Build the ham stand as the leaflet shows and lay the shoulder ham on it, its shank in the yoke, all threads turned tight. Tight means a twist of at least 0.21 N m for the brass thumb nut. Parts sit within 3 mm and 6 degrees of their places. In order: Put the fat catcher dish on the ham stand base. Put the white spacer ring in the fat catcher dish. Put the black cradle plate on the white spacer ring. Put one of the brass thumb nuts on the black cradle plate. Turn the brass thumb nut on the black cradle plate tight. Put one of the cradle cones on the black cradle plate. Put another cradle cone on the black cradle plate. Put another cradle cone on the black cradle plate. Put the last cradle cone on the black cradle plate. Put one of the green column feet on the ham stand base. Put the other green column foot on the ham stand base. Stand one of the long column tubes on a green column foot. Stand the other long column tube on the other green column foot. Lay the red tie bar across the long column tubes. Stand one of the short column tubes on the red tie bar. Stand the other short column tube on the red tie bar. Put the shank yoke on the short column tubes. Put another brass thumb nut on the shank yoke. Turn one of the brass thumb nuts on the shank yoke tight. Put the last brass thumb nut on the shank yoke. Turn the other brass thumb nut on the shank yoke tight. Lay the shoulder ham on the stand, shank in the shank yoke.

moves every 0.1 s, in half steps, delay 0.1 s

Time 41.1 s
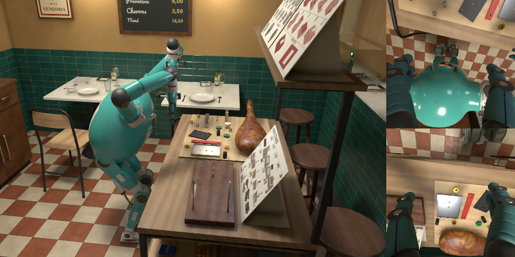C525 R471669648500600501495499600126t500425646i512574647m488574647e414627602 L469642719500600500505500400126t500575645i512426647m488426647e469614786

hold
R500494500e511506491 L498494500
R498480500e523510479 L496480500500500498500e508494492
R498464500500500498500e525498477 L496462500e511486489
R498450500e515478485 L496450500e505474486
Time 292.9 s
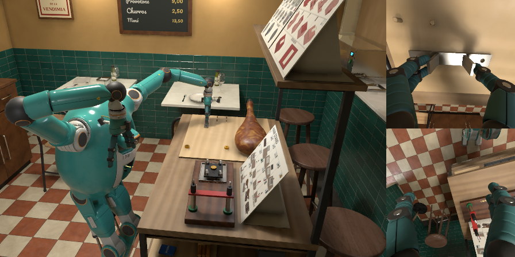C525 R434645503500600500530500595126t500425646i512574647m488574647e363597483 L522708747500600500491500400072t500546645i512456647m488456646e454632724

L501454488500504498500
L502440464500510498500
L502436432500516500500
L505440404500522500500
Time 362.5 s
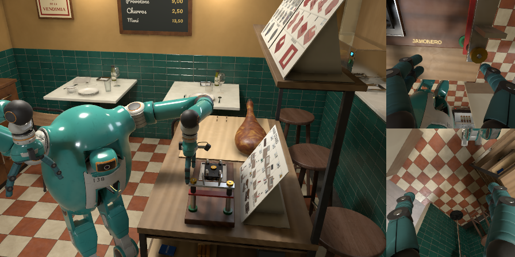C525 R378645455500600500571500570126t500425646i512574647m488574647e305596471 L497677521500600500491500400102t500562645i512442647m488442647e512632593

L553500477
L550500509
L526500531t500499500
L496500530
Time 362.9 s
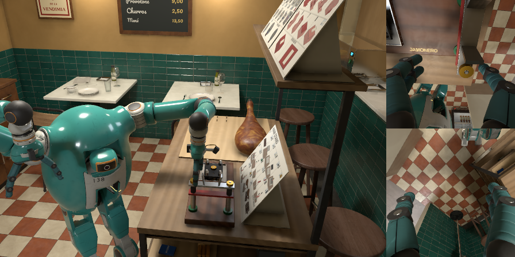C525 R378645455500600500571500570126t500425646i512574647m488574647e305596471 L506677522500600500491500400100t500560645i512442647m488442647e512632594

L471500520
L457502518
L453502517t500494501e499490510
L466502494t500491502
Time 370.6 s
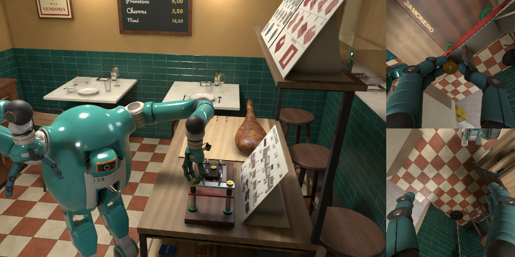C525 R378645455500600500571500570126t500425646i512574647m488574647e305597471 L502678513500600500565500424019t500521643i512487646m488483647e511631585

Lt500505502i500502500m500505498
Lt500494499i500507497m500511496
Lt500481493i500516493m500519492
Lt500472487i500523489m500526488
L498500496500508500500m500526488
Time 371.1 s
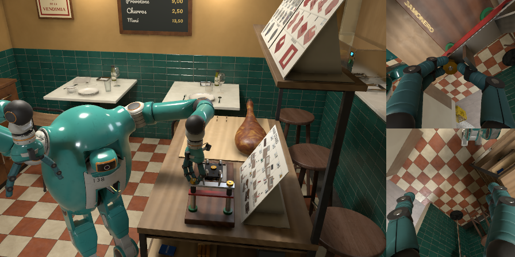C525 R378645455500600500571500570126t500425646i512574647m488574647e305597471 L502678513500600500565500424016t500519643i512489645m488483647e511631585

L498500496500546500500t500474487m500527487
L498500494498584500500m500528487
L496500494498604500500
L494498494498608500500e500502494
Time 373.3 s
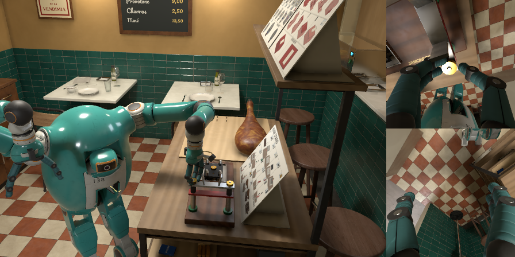C525 R378645455500600500572500570126t500425646i512574647m488574647e305597471 L502678511500600500465500406023t500521644i512485645m488478646e511633583

L498500504500398500500
L498500504500394500500
L500500502502392500500
L500500502502400502500e498488504
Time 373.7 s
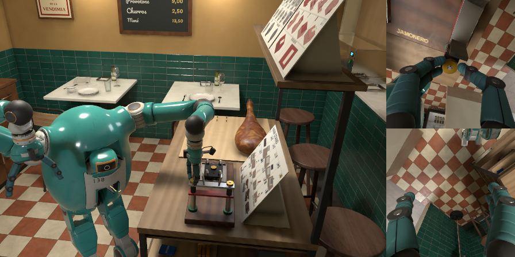C525 R378645455500600500571500570126t500425646i512574647m488574647e305597471 L502678512501600500540500409023t500521643i512484645m488478646e511632584

L498500500500438502500i500501500
L500498500500478500500i500502500
hold
Li500502499
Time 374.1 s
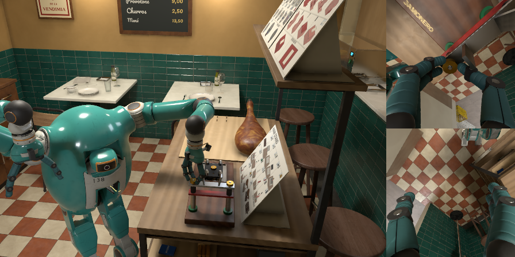C525 R378646455500600500572500570126t500425646i512574647m488574647e305597471 L502678512500600500564500423023t500521643i512484645m488478646e511631584

Lt500500502i500498501m500504500
Lt500492502m500511500
Li500498501
Lt500494497i500507498m500506497
Lt500485491i500515494m500514493
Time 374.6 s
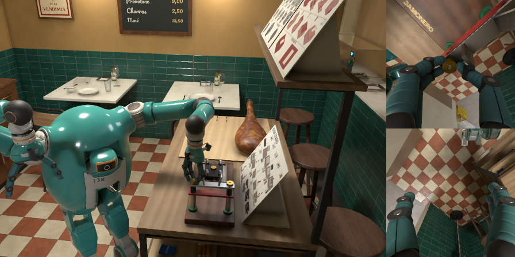C525 R378645455500600500571500570126t500425646i512574647m488574647e305597471 L502677512500600500564500423019t500518646i512483646m488481648e511630584

Lt500474484i500522490m500522488
L500500500500506500500t500477487i500518492m500520491
L500498498498544500500t500481492i500514495m500517494
L500498498498584500500t500478490i500517494m500519493
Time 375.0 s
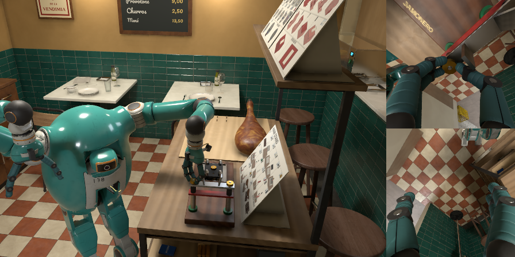C525 R378645455500600500571500570126t500425646i512574647m488574647e305597471 L502678512500600500554500416016t500517644i512486645m488482646e511631584

L498498498498604498500t500475488i500519492m500522491
L498498496500606498500t500472485i500522490m500524489
L498500498500606500500
L498500498498600500500
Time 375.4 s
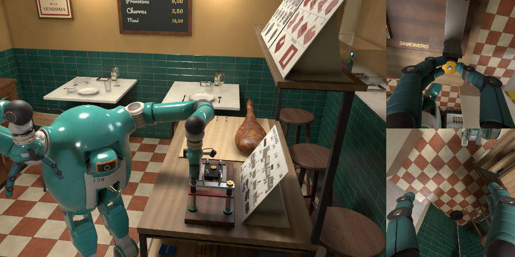C525 R378645455500600500571500570126t500425646i512574647m488574647e305597471 L502678512500600500480500402016t500517644i512486645m488483646e511633583

L498498498498566500500
Li500519491
L494498502i500514494m500525489
hold
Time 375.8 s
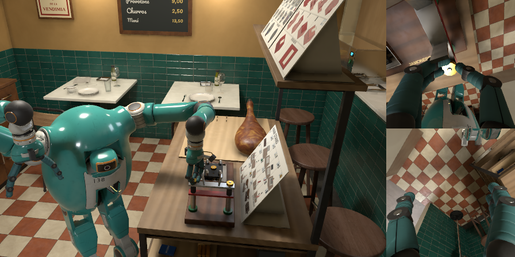C525 R378645455500600500571500570126t500425646i512574647m488574647e305597471 L503678511500600500454500411013t500517644i512491644m488482646e511634583

Lt500479490i500510496m500520492
Lt500493497i500504498m500507498
Lt500501500i500499500m500499500
Lt500502500i500498500m500498500
Lt500503500i500498500m500497500
Lt500503500i500497500m500497500
Lt500506501i500489501m500496500
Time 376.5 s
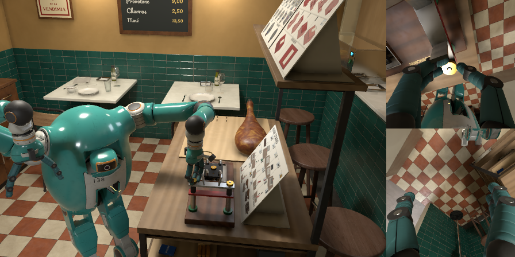C525 R378645455500600500572500570126t500425646i512574647m488574647e305597471 L502678511500600499453500412020t500520644i512488645m488479646e511634583

Li500486501m500496500
Lt500503501i500486501m500499500
Li500492501
L502500500500492500500t500501500i500499500
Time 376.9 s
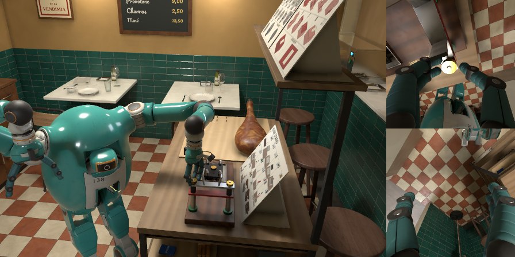C525 R378645455500600500571500570126t500425646i512574647m488574647e305597471 L502678511500600500453500412033t500525645i512474646m488475646e511634583

L502500500502456500500i500502500e498490502
L502500502502416500500i500503500
L502500502500398500500
L500502502500394500500
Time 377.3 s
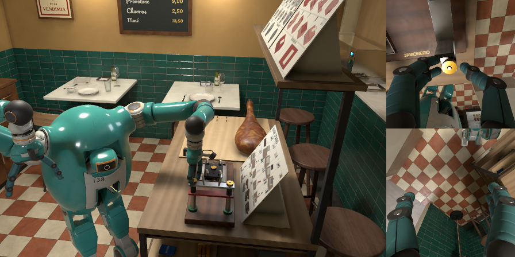C525 R378645455500600500571500570126t500425646i512574647m488574647e305596471 L502678512500600500492500400033t500526645i512475646m488476646e511632584

L500500502500392500500
L500498502500400500500
L500498502500438500500
L500500500500478500500
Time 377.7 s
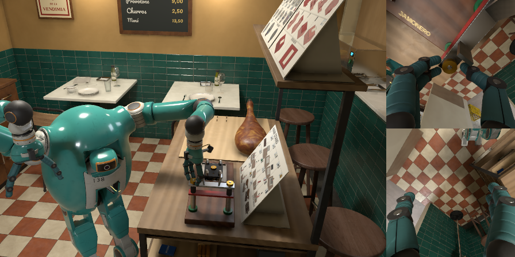C525 R378645455500600500572500570126t500425646i512574647m488574647e305597471 L502678512500600500561500421033t500526645i512476646m488476646e511631584

hold
hold
Lt500497500i500503500m500504500
Lt500489500i500511500m500511500
Lm500511500
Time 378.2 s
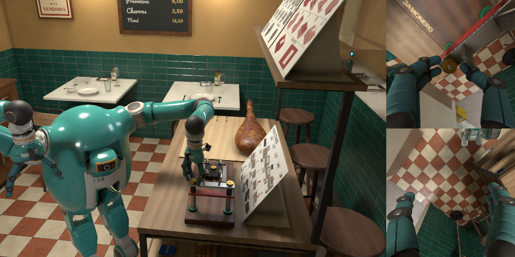C525 R378645455500600500571500570126t500425646i512574647m488574647e305597471 L502678512500600500564500423030t500524645i512477646m488478646e511631584

Lt500495500i500504500m500503500
Lt500496497i500501498m500504497
Lt500487493i500507496m500511495
L500500500500506500500t500481490i500513494m500516493
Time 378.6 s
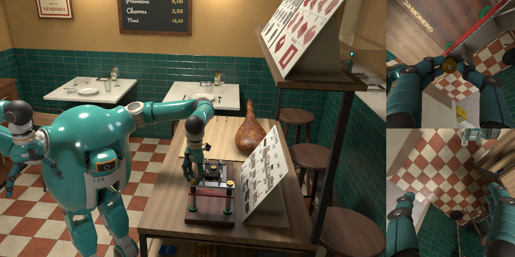C525 R378646455500600500572500570126t500425646i512574647m488574647e305597471 L502678512500600500564500423018t500518644i512483645m488481646e511631584

L500498500500540500500
L500498500500576500500t500481492i500514496m500518494
L500498498500594500500t500478490i500516494m500520492e500500498
L496498498500600500500t500475488i500517493m500523491
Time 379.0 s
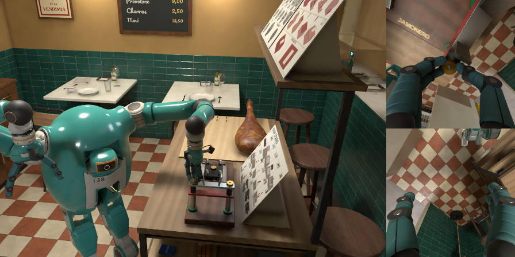C525 R378645455500600500571500570126t500425646i512574647m488574647e305597471 L503678512500600500524500403014t500517644i512489644m488481646e511632584

L492498498500602500500t500473485m500526488
L492498500498594500500i500511495m500527488
L492498502498560502500
L492498502500526500500
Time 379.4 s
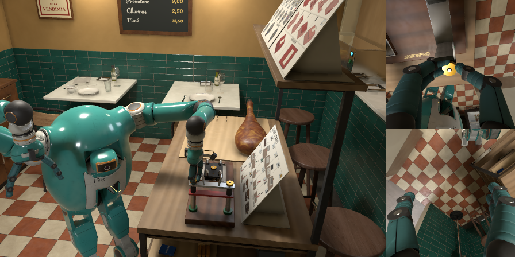C525 R378645455500600500571500570126t500425646i512574647m488574647e305597471 L503678511500600500464500407014t500517644i512490643m488481646e511633584

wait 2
Lt500479490i500508497m500521492
Lt500493497i500503499m500508498
Lt500501500i500499500m500499500
Lt500502500i500498500m500498500
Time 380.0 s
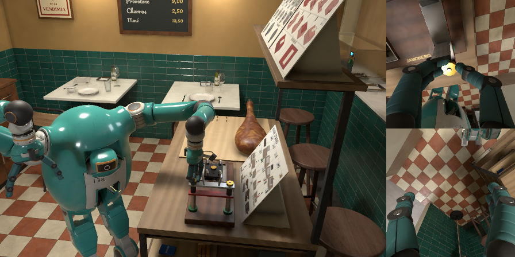C525 R378645455500600500571500570126t500425646i512574647m488574647e305597471 L502678511500600500462500407016t500518644i512489644m488481647e511633583

Lt500502500i500498500m500497500
Lt500503500i500497500m500496500
Lt500508500i500488501m500493499
Lt500507501i500485502m500495500
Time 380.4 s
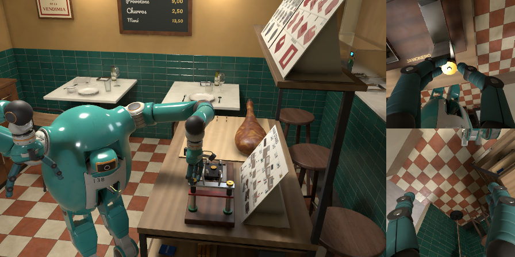C525 R378646455500600500571500570126t500425646i512574647m488574647e305597471 L502678511500600500461500408023t500521644i512485644m488477647e511633583

Li500485502m500497500
Li500494501
Li500500501
Lt500501500i500502500
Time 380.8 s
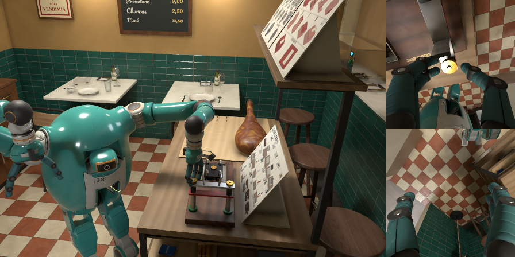C525 R378646455500600500572500570126t500425646i512574647m488574647e305597471 L502678511500600500461500408038t500527645i512471647m488473647e511633583

hold
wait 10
L500476500
L502454500500496502500
L504448500496474506500
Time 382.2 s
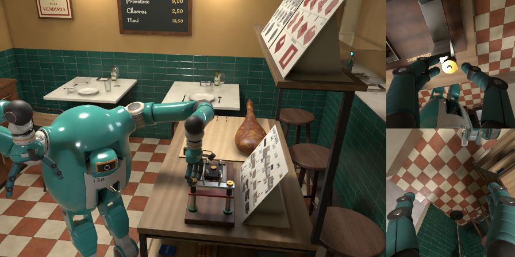C525 R378645455500600500571500570126t500425646i512574647m488574647e305597471 L502674511500600500461500408038t500528645i512473646m488473647e510631583

L506458500491448512500
L508466500491434518500
L510470501493430520500
L510474501495428522500
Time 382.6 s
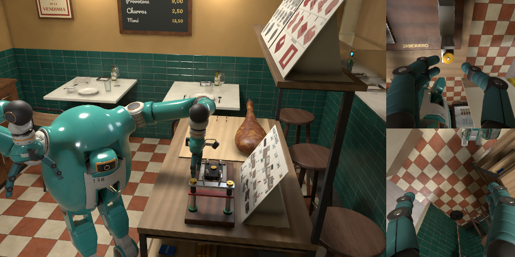C525 R378645455500600500571500570126t500425646i512574647m488574647e305597471 L503666511492599493499492400038t500528645i512473646m488473647e511629587

L510476499495426524500
L510482499497428526500
L510486501501430526500e501492524
L510488501502430528500
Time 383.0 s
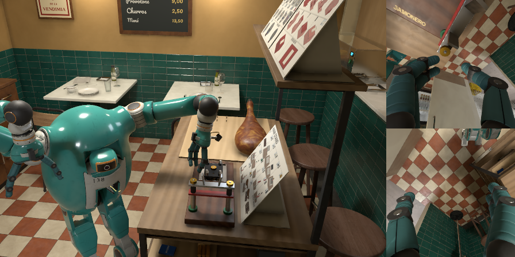C525 R378645455500600500571500570126t500425646i512574647m488574647e305597471 L505661511481597482552494415038t500528645i512473646m488473647e511628592

L510488501504430530500
L510490501506432534500
L510490501508432536500
L510490501510434537500
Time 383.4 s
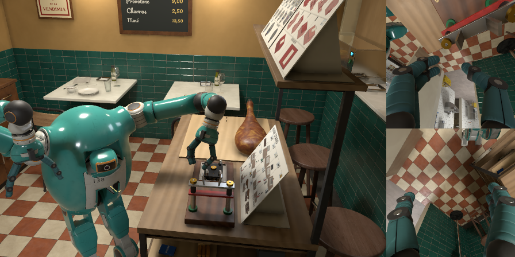C525 R378645455500600500571500570126t500425646i512574647m488574647e305597471 L507658511471592473587513452038t500528645i512473646m488473647e511628596

L508490498510434537500
L508490498510434537500
L510490501512436539500
L510492501516440543500
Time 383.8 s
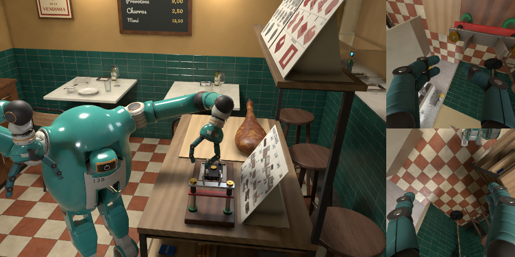C525 R378645455500600500571500570126t500425646i512574647m488574647e305597471 L508656510463585462592540499038t500528645i512473646m488473647e511628601

L510494499519442547500
L510494499521444547500
L510494501521444547500
L508494500519446547500
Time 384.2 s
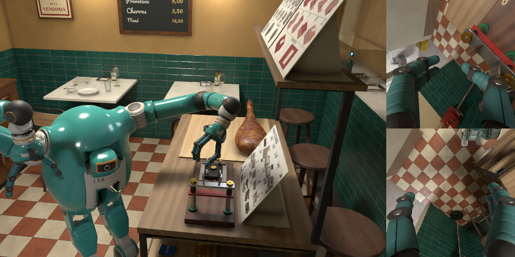C525 R378646455500600500572500570126t500425646i512574647m488574647e305597471 L510654510453576455564564542038t500528645i512473646m488473647e511629603

L508496500521446549500
L510498501523448551500
L510500499525452553500
L510502499527454556500
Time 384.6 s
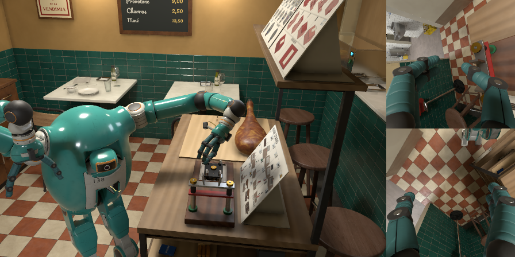C525 R378645455500600500571500570126t500425646i512574647m488574647e305597471 L512653510446565446515570569038t500528645i512473646m488473647e511630606

L510506499529456556500e500502506
L510508501529460556500
L508510500529462558500
L508516498531464558500
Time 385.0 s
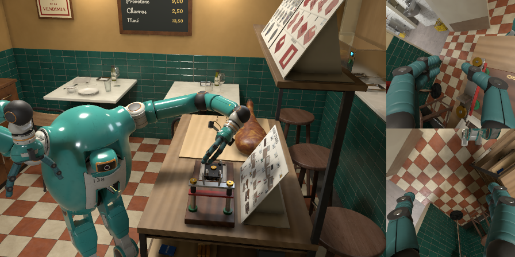C525 R378645455500600500571500570126t500425646i512574647m488574647e305597471 L514654510439553440465550579038t500528645i512473646m488473647e511632608

L508516498529468552500e500500502
L504514498522478541500e496478498
L504508500514484529500e494468496
L502506500509492515500e496480496
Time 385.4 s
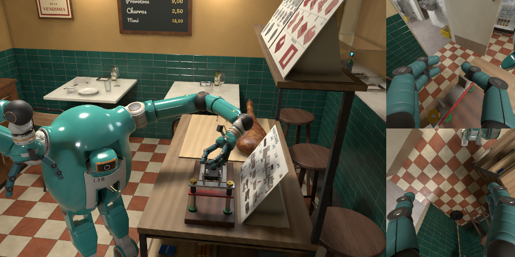C525 R378645455500600500571500570126t500425646i512574647m488574647e306597471 L515657509436542436436517575038t500528645i512473646m488473647e511629607

hold
hold
hold
hold
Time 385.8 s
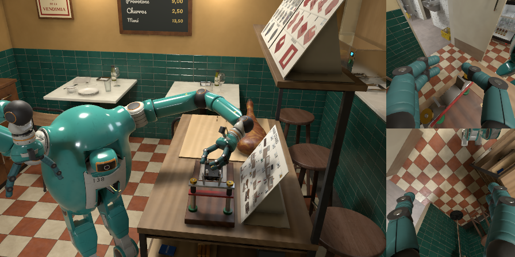C525 R378645455500600500572500570126t500425646i512574647m488574647e305596471 L515657509435541435434513574038t500528645i512473646m488473647e510628607

R500500498
R503500490498502496500
R507500480494504492500
R510498472493506488500
R512496463491506483500
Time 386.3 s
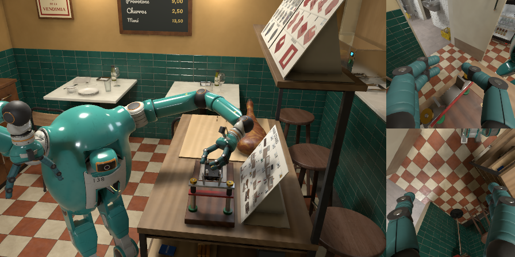C525 R379645452504600498573499569126t500425646i512574647m488574647e304598470 L515657509435541435434513574038t500528645i512473646m488473647e510628607

R515494451487508479500
R517494441485510477500e483524489
R520492431483512473500e483526489
R522488421482512469500e481534485
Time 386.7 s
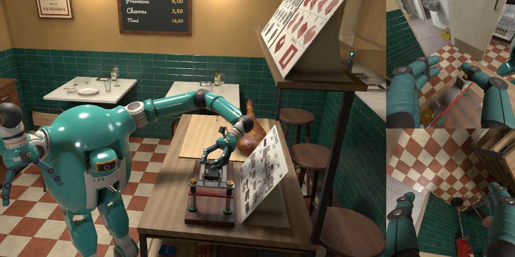C525 R383644441519597488576493564126t500425646i512574647m488574647e301603468 L515657509435541435434513574038t500528645i512473646m488473647e510628607

R523486413480512467500e481542479
R523484407478514465500e483548475
R524480399476514463500e483552475
R526480395474514461500e490556471
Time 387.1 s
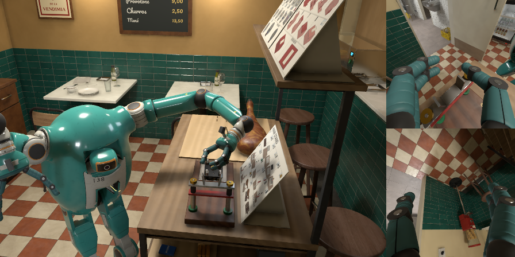C525 R389640421541587472579481558126t500425646i512574647m488574647e297613463 L515657509435541435434513574038t500528645i512473646m488473647e510628607

R528476391472512460500e494562466
R530474391470512458500e500566464
R536474394468510458500e508570460
R542470398466508460500
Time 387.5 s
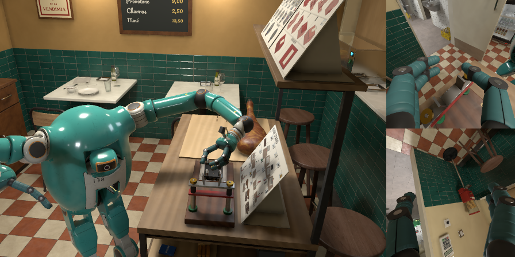C525 R395635398561563452577469556126t500425646i512574647m488574647e297626456 L515657509435541435434513574038t500528645i512473646m488473647e510628607

R551474407466506462500
R561472417464502462500e538566460
R572470432462496464500e544558462
R585468453460492466500e554556463
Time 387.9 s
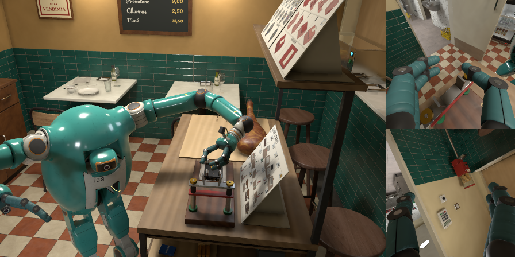C525 R407628378573531439568463563126t500425646i512574647m488574647e306640446 L515657509435541435434513574038t500528645i512473646m488473647e510628607

R598466473456488470500e566554462
R608460496453484471500e572546466
R613452518451480475500e578536470
R612444542447476479500e578526474
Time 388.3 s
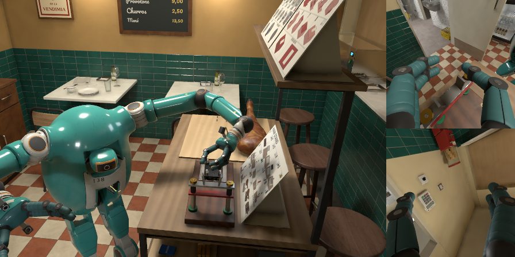C525 R429619375582494444553472580126t500425646i512574647m488574647e321649439 L515658509435541436434513574038t500528645i512473646m488473647e510628607

R607446560447474483500e575516480
R598452573447472487500e569506486
R583450585444470493500
R573472588444468503500
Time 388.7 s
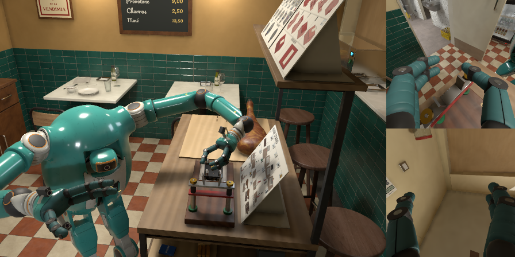C525 R451606389589466469533502594126t500425646i512574647m488574647e335650436 L515657509435541435434513574038t500528645i512473646m488473647e510628607

R563482588445468509500e542478494
R553498585447468515500e538476496
R544522575451470525500e532472498
R534536566452472531500e526466499
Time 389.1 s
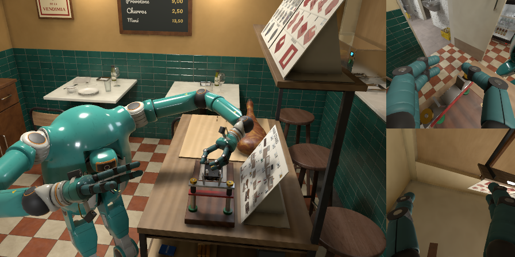C525 R463605409595468505509541591126t500425646i512574647m488574647e344645435 L515658509435541436434513574038t500528645i512473646m488473647e510628607

R529558552456474540500e526464501
R522574537461478548500e526464501
R515584523467484554500e528464504
R510596509471490560500e530464506
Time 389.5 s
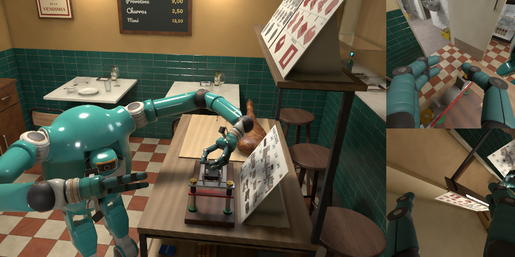C525 R469619420596504527477565573126t500425646i512574647m488574647e349638435 L515657509435541435434513574038t500528645i512473646m488473647e511628607

R502596496474496565500e534462508
R495600486480504567500e538462508
R487592477484512569500e541460512
R480584471486520569500e545460515
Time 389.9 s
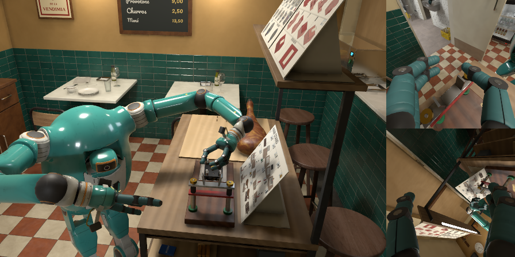C525 R468641418582551524446558561126t500425646i512574647m488574647e357630437 L515657509435541435434513574038t500528645i512473646m488473647e511628607

R474574467484530569500e549460519
R470558462482536565500
R470536462481542557500
R470524462479544549500
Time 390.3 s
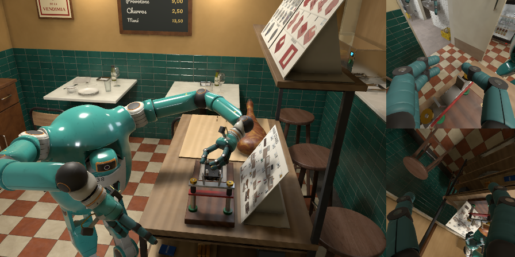C525 R461657409550586500438536569126t500425646i512574647m488574647e368622442 L515657509435541435434513574038t500528645i512473646m488473647e510628607

R472504464478544541500
R476490467474542533500
R478482471475538527500
R479476475475534521500
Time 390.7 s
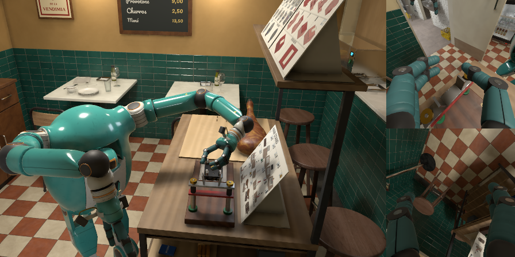C525 R455657401520594472452534581126t500425646i512574647m488574647e377615447 L515657509435541435434513574038t500528645i512473646m488473647e510628607

R483472479475532515500
R485470483475528511500
R489472485479524509500
R491474489484518507500
